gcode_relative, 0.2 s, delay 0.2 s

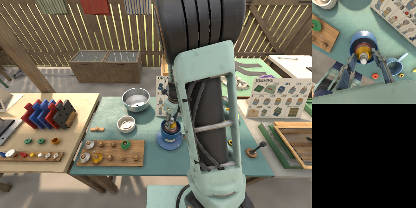R 422 48 172, 0 0 -100, 76 -65 0, 55. Base. Camera 0 135 765, 69 0 -73, 0 -100 0

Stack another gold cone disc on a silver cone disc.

G91 G1 X0.0 Y0.1 Z-0.7 A0.0 B0.0 C0.0 S50.6
